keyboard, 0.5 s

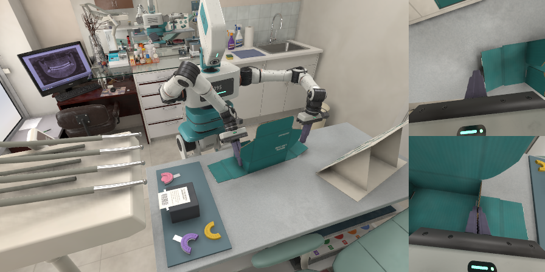R 150 723 785, 24 77 -59, -93 0 -38, 3. L 498 710 935, -6 100 -3, -92 -7 -38, 0. Base. Camera 742, -3 58 82, 100 4 0

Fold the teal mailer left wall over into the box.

R> x3 L> a16 f4 s7 k3 j8
